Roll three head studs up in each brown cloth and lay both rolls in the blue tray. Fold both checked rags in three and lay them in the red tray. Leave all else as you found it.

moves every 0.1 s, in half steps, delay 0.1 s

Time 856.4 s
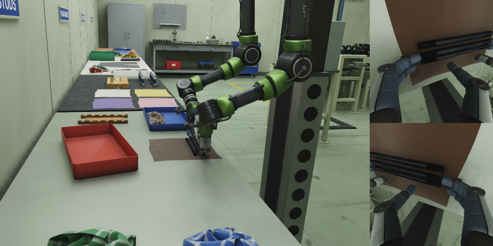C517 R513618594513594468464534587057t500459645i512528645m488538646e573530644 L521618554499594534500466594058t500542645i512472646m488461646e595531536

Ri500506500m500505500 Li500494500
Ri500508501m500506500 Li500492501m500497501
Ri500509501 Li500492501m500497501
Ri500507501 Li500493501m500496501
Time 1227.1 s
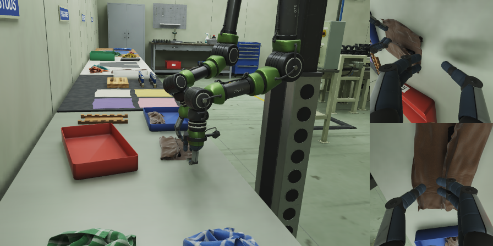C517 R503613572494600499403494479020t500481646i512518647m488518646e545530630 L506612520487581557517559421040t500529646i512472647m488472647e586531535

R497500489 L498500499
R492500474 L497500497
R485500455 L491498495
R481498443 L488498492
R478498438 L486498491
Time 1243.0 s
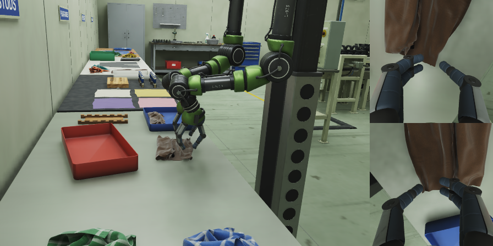C517 R502614590496600497400496502032t500475646i512524647m488524646e554531640 L505611545491600502594508533031t500525645i512477646m488476647e577531532

R506502506 L507514530503476491500
R505502504500504500500 L504510525503482492500
L503506516501488496500
hold
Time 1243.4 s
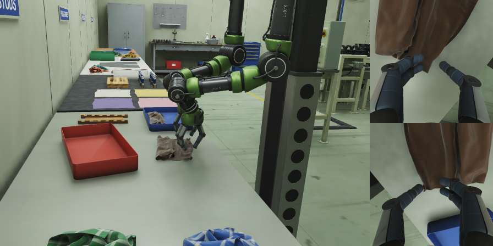C517 R502614591497600497400497504032t500475646i512524647m488524646e555531640 L506613549495600502590504543031t500525645i512477646m488476647e575531532

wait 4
R502500501
L503500499
hold
R503500499
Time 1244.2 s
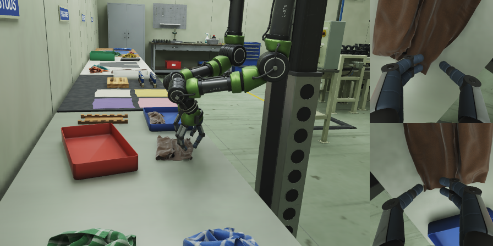C517 R503614591497600497400497505032t500475646i512524647m488524646e555531640 L506614550495600502589503546031t500525645i512477646m488476647e575531532

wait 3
R506502500501500498500 L504504499501500498500
R510506501501500496500 L506508500499500496500
R515514501504500493500 L509516499500500494500
R517518499504500493500 L511520499499500491500
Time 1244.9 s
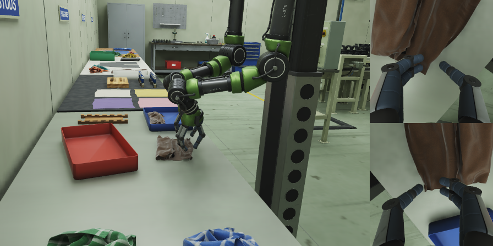C517 R503615591497600497400497505032t500475646i512524647m488524646e555531640 L507614550496600502589502546031t500525645i512477646m488476647e575531532

R515522499504500493500 L511524499499500491500
R511522499504500495500 L508524501
R506520500 L504520501499500496500
R504516501 L502514501
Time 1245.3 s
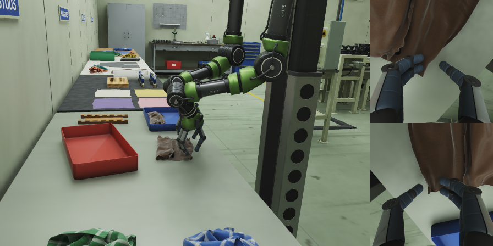C517 R505618591501600499400501505032t500475646i512524647m488524646e553531639 L508618550501600501589499546031t500525645i512477646m488476647e572531532

L502508501
hold
L502502501
hold
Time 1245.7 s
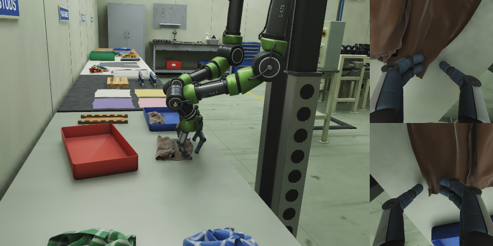C517 R506620591502600500400502505032t500475646i512524647m488524646e552531638 L508620550502600501589498546031t500525645i512477646m488476647e571531533

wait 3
R502502501 L502500501
R502504501 L502502501
R502506501 L502504501
R502506501
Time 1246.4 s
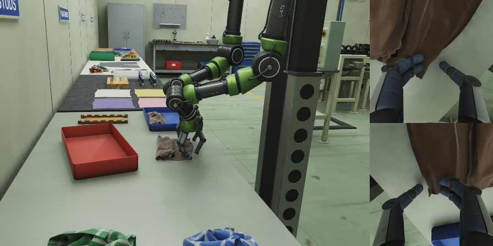C517 R506620591502600500400502505032t500475646i512524647m488524646e552531638 L508620550502600501589498546031t500525645i512477646m488476647e571531533

R502506501
R502508501
L502502501
hold
R502506501i500501501m500501501
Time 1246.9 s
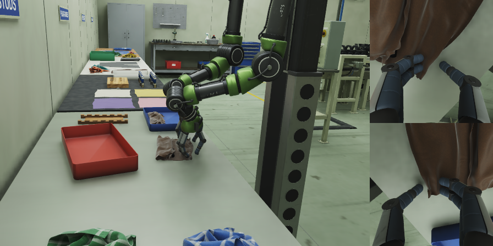C517 R505621591501600500400501505031t500475646i512523646m488523646e552531638 L508621550502600501589498546031t500525645i512477646m488476647e570531533

hold
L503502499
Ri500502501 Lm500499500
Rt500501499 Li500499500
L502502501
Rt500505500i500498501m500498501 Lt500497500i500503500m500503500
R502506501i500496501m500496501 L501502498t500496500i500504500m500504500
R500504500 L497502497t500496500
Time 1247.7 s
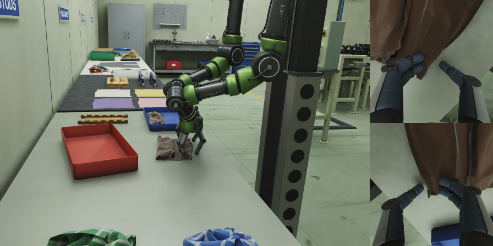C517 R505621591501600500400501505027t500477645i512522646m488522646e551531638 L508621550501600501589498546029t500523645i512478646m488478646e570531533

R497504501t500505500i500496500m500496500 L495502496t500496500i500504500m500504500
R495504503t500505500i500496500m500496500 L495502496t500496501i500503501m500503501
R495504503t500505500i500496500m500496500 L495502496t500496501i500503501m500503501
R495504503t500505500i500496501m500496501 L495502496t500495500i500503501m500503501
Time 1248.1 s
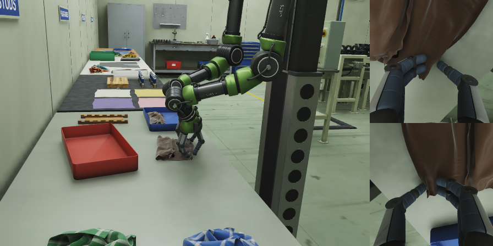C517 R504621591501600500400501505016t500483645i512516646m488516646e551531638 L507621549502600501589498546018t500519646i512483646m488483646e569531533

R495506503501500498500t500505500i500496501m500497501 L495502496t500494500i500504501m500504501
R495506503t500505500i500496500m500496500 L495502496t500494499i500504500m500504500
R495506503t500505500i500496500m500496500 L495504496t500495500i500504500m500504500
R495506503t500505500i500496500m500496500 L495504496t500495500i500505500m500504500
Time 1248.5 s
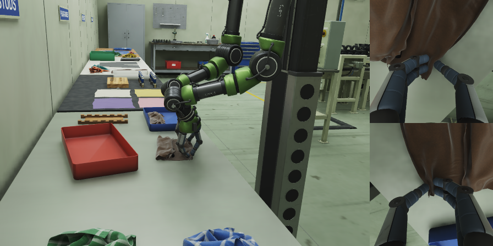C517 R503621591502600500400502505006t500488645i512511646m488511646e549531637 L506621549502600501589498546007t500512645i512488646m488488646e568531533

R493504502t500505500i500496501m500497501 L495504496t500495500m500504500
R493504502t500505500i500496501m500497501 L495504496t500495500i500504500m500504500
R495506503t500505500i500496500m500496500 Lt500495500i500504500m500504500
Rt500505500i500495500m500496500 Lt500495500i500504500m500504500
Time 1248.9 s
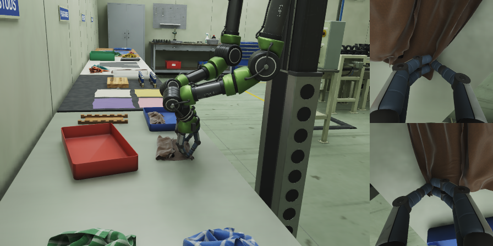C517 R502621591502600500400502505000t500493645i512506646m488507646e549531636 L505621548502600501589498546000t500508646i512493646m488492646e567531533

Rt500506500i500495500m500495500 Lt500494500i500505500m500504500
R499506502t500502499m500495500 L499504497t500498499i500506500m500505500
Rt500506497i500495498m500496498 Lm500506500
Rt500516493i500488495m500490495 Lt500492497i500505498m500505498
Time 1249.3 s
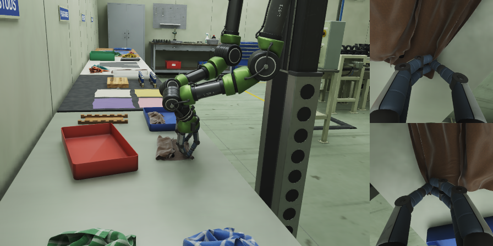C517 R502621591502600500400502505000t500493647i512505648m488505648e548531636 L505621548502600501589498546000t500507647i512494648m488494648e567530533

R501506503t500524487i500483491m500484491 L502504501t500482492i500510494m500510494
Rt500526485i500481490m500482491 Lt500475487i500516491m500515491
L502504501t500474485i500518490m500518490
Rt500524486m500483491
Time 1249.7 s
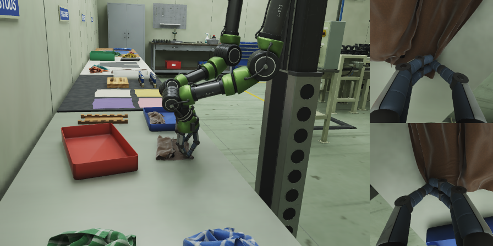C517 R501621591502600500400502505000t500494646i512504647m488503646e548531636 L505621548502600501589498546000t500506646i512495647m488495647e567531533

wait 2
R503500503499500502500 L502500501499500502500
R503494503501500504500 L502496501
R503486503499500508500 L502490501498500506500
R501478503499498510500 L502484501497498508500
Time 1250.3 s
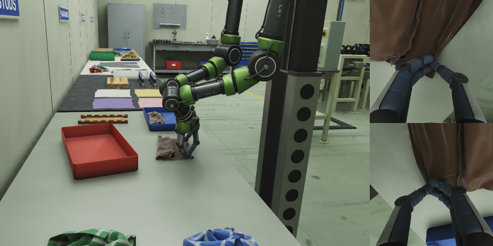C517 R501621591501600500400501505000t500495646i512504647m488503646e549531636 L505621548501600501589498546000t500506646i512495647m488495647e567531533

R501470503498498512500 L502480501497498508500
R501468503498500512500 L502478501497498508500
R496466501498500512500 L497476501497500509500
R491466501498500514500 L494476500499500510500
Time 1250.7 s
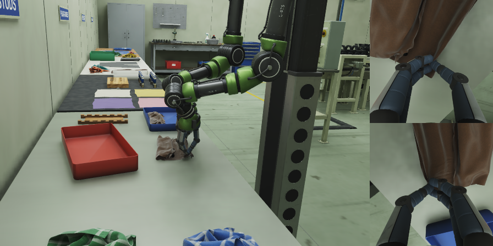C517 R501616591495600499400495504000t500496645i512504647m488501645e553531639 L504618548497600500588503547000t500506646i512495647m488495647e570531533

R485464501498500514500 L490478499499500510500
R481464500499500515500 L488478498499500510500
R477466499499500515500 L484478499497500509500
R477470499498500512500 L484480499497500509500
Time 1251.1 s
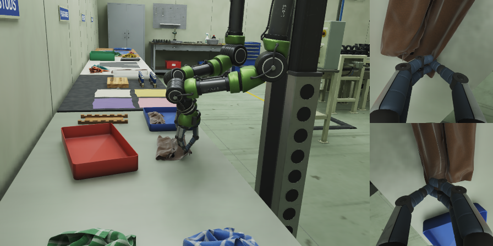C517 R498611591488599498401488504000t500496645i512504647m488501645e556531641 L503614548492600499588508546000t500506646i512495647m488495647e573531532

R475474500499500510500 L482482498497500508500
R471476499499500508500 L482484498498500506500
R467478498499500508500 L480486498498500506500
R466480495499500508500 L478486495498500506500
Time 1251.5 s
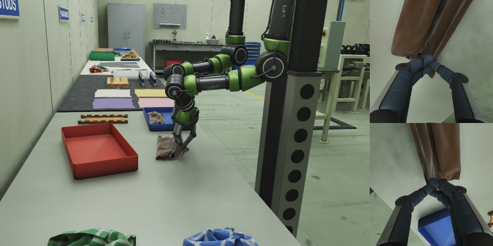C517 R494607591482598497402483504000t500497645i512504647m488501645e556531642 L499611548488599498588512546000t500506646i512495647m488495647e574531532

R466484495497500508500 L478488495500500506500
R465486497 L477488494500502506500
R467490498498500506500 L480492496
R472492497 L482494496499500504500
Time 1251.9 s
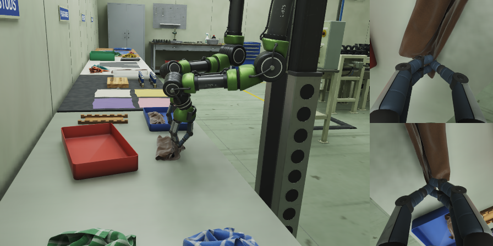C517 R488604590479598496402479504000t500497645i512504647m488501645e554531640 L496610547485599498588515546000t500506646i512495647m488495647e572531532

R482496498501500504500
hold
hold
R502498501
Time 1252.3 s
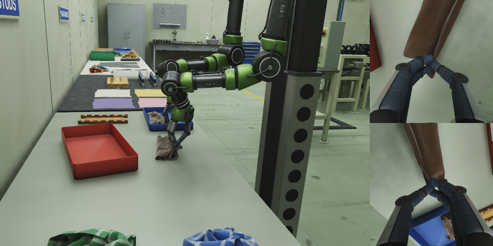C517 R485604590477597496403477504000t500497645i512504647m488501645e552531639 L493609547484599497587516546000t500506646i512495647m488495647e571531532

hold
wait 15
R498498499 L501500498
R490500499499500497500 L496500499
R482500496 L491500497501502498500
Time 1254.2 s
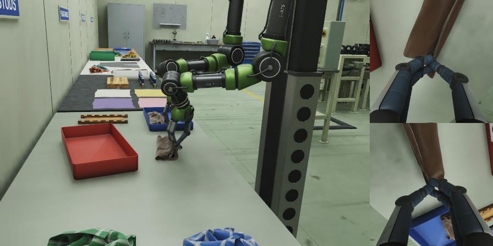C517 R485604590477597496403477504000t500497645i512504647m488501645e552531639 L493609547483599497587516546000t500506646i512495647m488495647e571531533

R475500494499500496500 L486502498
R471502492499500496500 L482502496
R470504494500500494500 L482502496501500498500
R470506494500500494500 L484504497501500496500
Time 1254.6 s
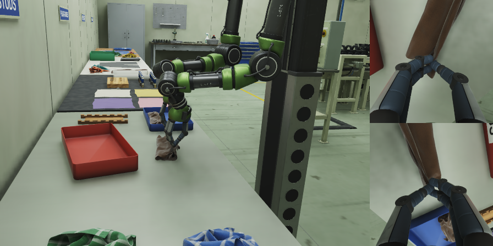C517 R480604589480598496402480504000t500497645i512504647m488501645e547531636 L490609546484599498588515545000t500506646i512495647m488495647e567531533

R472508495501500492500 L484504497
R473510493501500492500 L484506497501500496500
R474514496499500491500 L485508495501500496500
R476516496499500491500 L487510496504500495500
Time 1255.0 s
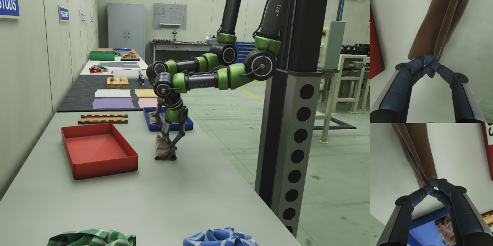C517 R476605588484599496401484504000t500497645i512504647m488501645e543530633 L488610546486599498588513546000t500506646i512495647m488495647e564530533

R478518497499500491500 L486510498
R482520496501500492500 L490510499503500497500
R484520497501500492500 L490508499501500496500
R486520498500500494500 L492508497501500496500
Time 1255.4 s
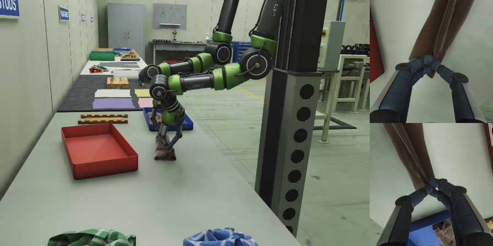C517 R472609587489599495401489504000t500497645i512504647m488501645e535529630 L486612545489599500588510546000t500506646i512495647m488495647e559529533

R486520498500500494500 L494508498501500496500
R490520499499500496500 L496508499501500496500
R492516499499500496500 L498506499
R496510501 L500504500
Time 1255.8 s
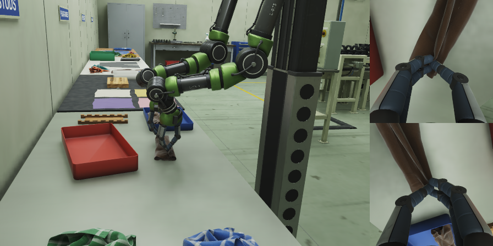C517 R471612586492600495400492504000t500497645i512504647m488501645e530528628 L484614545491600501589508546000t500506646i512495647m488495647e556529533

hold
hold
hold
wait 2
R502500501499500502500 L500498500501500503500
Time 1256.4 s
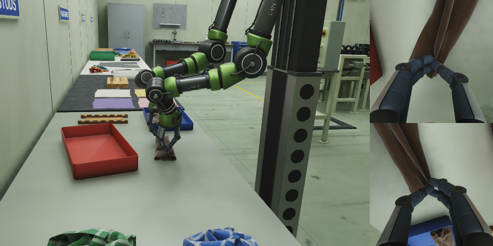C517 R470613586493600495400493504000t500497645i512504647m488501645e529527627 L484614545491600501589507546000t500506646i512495647m488495647e555529533

R499500502499500504500t500516490i500486492m500491494 L498498499501500504500t500481489i500514493m500513493
R499498502499500508500t500500497i500500497m500504499 L497498497499502508500t500497495i500500497m500500497
R497498503499500510500t500487500i500514500m500516501 L497496497499502510500t500512499i500489499m500489499
R497496503498500512500t500482501i500515500m500514501 L497496495496502511500t500514500i500484500m500484501
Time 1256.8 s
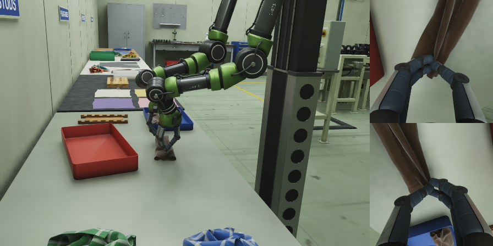C517 R470613587491599495401491504000t500495644i512505646m488503645e530527628 L484614545489599501589509546000t500507645i512494646m488494645e556529533

R495496503498500514500t500483502i500515501m500516502 L495496496498500512500t500516501i500484501m500484501
R496498501498500514500t500491501 L495496496498500512500t500508501i500491501m500491501
R496498501498500514500i500504500 L493496496498500512500i500497500m500497500
R496498501498500512500m500502500 L495498496498500512500
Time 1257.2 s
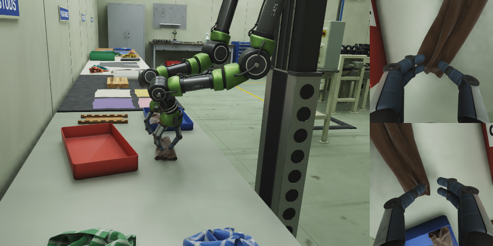C517 R469613587483598493402483504025t500478645i512521647m488520647e534529629 L482613544482598500588516545027t500522646i512479647m488479646e560529533

L497498497497500509500
R499498502498500506500
hold
hold
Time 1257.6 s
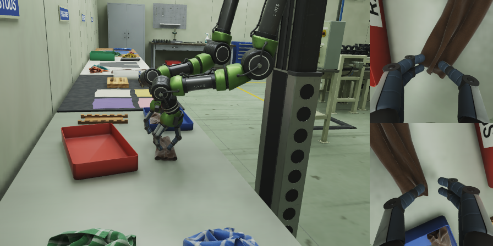C517 R468613587479598492402479505026t500478645i512521647m488521647e536529630 L482613544478598499587520545027t500522646i512479646m488479646e561530533

hold
R506498500499498502500 L504500501501502503500
R513498500497496503500 L505500504502504507500
R521498501494492506500 L507498504503508511500
R527498501491490510500 L509498505504512514500
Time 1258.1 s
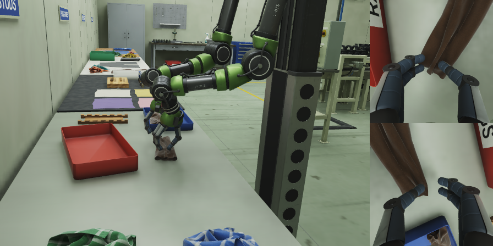C517 R468613587478597492402479504026t500478645i512521647m488521647e537529631 L482613544477597499587521544027t500522646i512479646m488479646e562530533

R529498501490488511500 L509498505505514516500
R527498501490488511500 L507500504505514516500
R523498501490488511500 L505500504506512515500
R517498499490488511500 L503502503504508512500
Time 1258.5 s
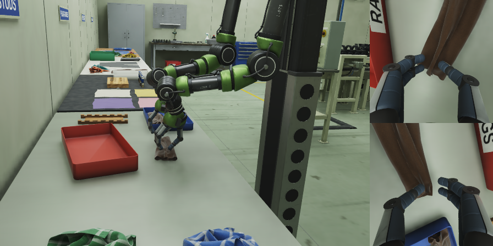C517 R472612587474595485404473499026t500478645i512521647m488521647e544531635 L483613545468595504588528538027t500522646i512479646m488479646e568531532

R511502499 L502502501
R509506499 L500504500501502504500
R505510497 L497504501
R505510497 L496506501
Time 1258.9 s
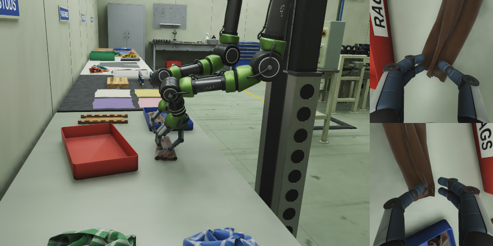C517 R474613587471593480405469496026t500478645i512521647m488521647e547531636 L483614545465593506588531537027t500522646i512479646m488479646e569531532

R503510499 L496504501
R501506498 L494502500
R499504497 L494500500
R495500496 L492500499
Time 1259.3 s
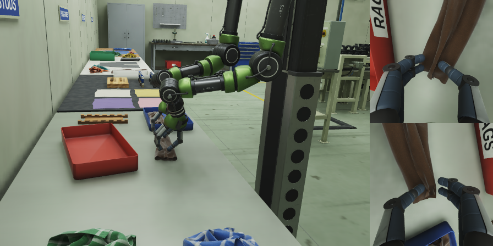C517 R474614586470593480405469496026t500478645i512521647m488521647e546531636 L482614545465593506588531536027t500522646i512479646m488479646e568531532

R491500497 L490500499
R486498498 L487500496
R484500497 L485498495
R482500496 L482498496
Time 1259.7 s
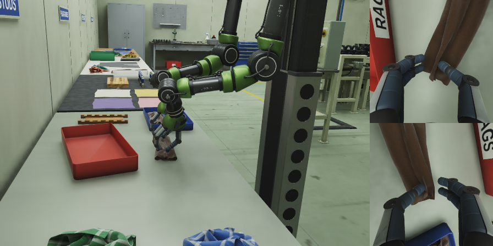C517 R473614586470593480405469496026t500478645i512521647m488521647e545531635 L480615545465593506588531536027t500522646i512479646m488479646e567531532

R480500498 L482498496
R476498496 L482498496
R478498497 L482498496
R482498496 L484498497
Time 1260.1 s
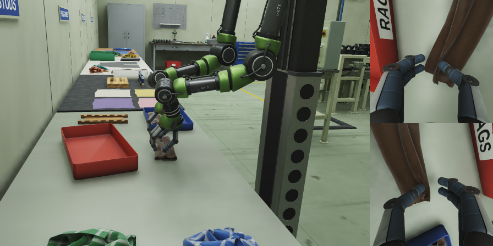C517 R469615585470593480405469496026t500478645i512521647m488521647e542530634 L477615544465593506588531536027t500522646i512479646m488479646e564530532

hold
hold
hold
R502500501
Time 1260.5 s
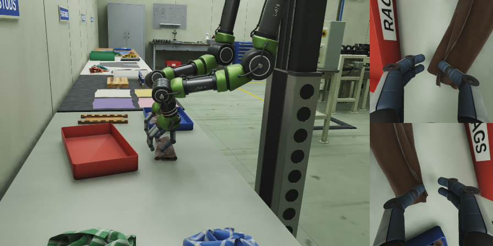C517 R467614584470593480405469496026t500478645i512521647m488521647e540530633 L475614543465593506588531536027t500522646i512479646m488479646e561530532

hold
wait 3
R500498500 L500500500
R496500499 L496500499
R492500499 L492500497
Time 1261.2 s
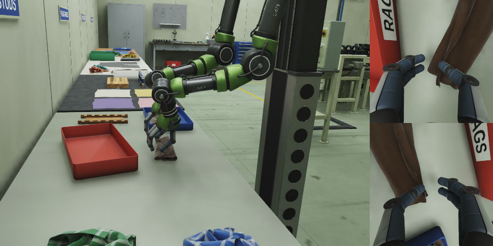C517 R467615584470593480405469496026t500478645i512521647m488521647e540530632 L475615543465593506588531536027t500522646i512479646m488479646e561530532

R488502498 L489500496
R484502497 L486502498
R482504496 L484502497
R482504496 L484502497
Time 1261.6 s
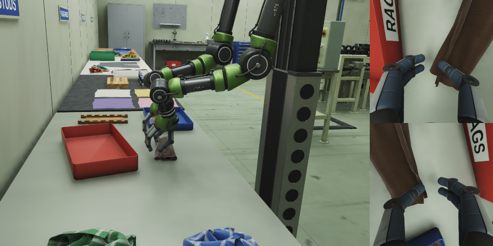C517 R465615584470593480405469496026t500478645i512521647m488521647e538530632 L473615543465593506588531536027t500522646i512479646m488479646e559529532

R484504497 L485502495
R484504497 L484502497
R484504497 L484502497
R484506497 L486504498
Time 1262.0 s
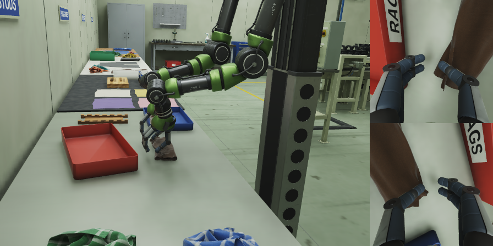C517 R462616583470593480405469496026t500478645i512521647m488521647e535529630 L470615542465593506588531536027t500522646i512479646m488479646e556529532

R484508497 L486504498
R486506498 L489504496
R489506496 L491502497
hold
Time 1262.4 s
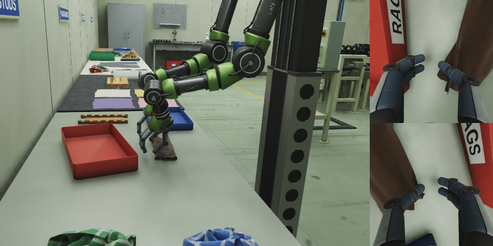C517 R459617583470593480405469496026t500478645i512521647m488521647e532528629 L468616542465593506588531536027t500522646i512479646m488479646e553528532

L498500499
hold
R502498501
hold
hold
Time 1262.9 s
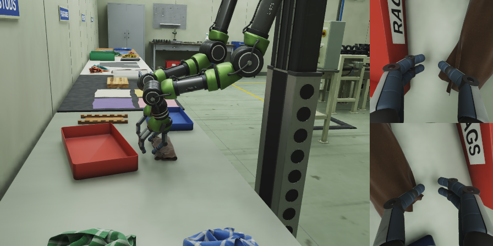C517 R459618583470593480405469496026t500478645i512521647m488521647e531528628 L467616542465593506588531536027t500522646i512479646m488479646e552528532

hold
R500492500t500504500i500496500m500496500 L503494499
R500486500t500503499i500498499m500498499 L503488499
R497476501t500510497i500492498m500492498 L504480495
R497470501499500502500t500502500i500499500m500499500 L504476493
R500468500500500506500t500508497i500494498m500494498 L506476489
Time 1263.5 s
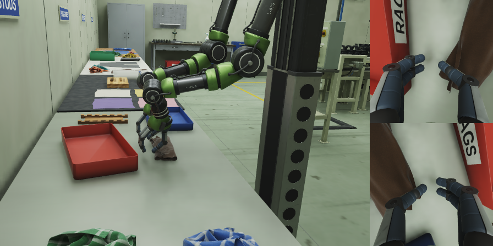C517 R458615583470593480405469496014t500485644i512516645m488516645e531528629 L467614541465593506588531536027t500522646i512479646m488479646e553528532

R503470497500498513500t500498501i500500501m500501501 L506478487
R509474490503498522500t500503499i500497499m500497499 L507482485
R514476484505498529500t500496502i500503501m500503501 L508486484503502499500
R519480475505496535500i500502501m500502501 L511488480
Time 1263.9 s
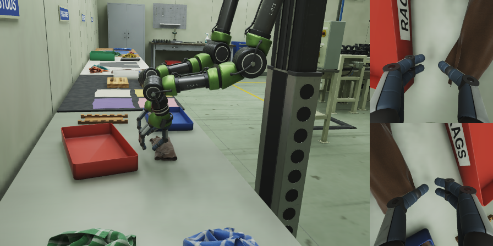C517 R458611582464591480408462495011t500486644i512514645m488514645e535529630 L468612539465593506588531536027t500522646i512479646m488479646e555528531

R521482469506496538500m500502501 L513490479
R524486466506496538500 L518490477503500497500
R525490464506496538500 L523492476
R526494460503496537500 L526492473503500497500
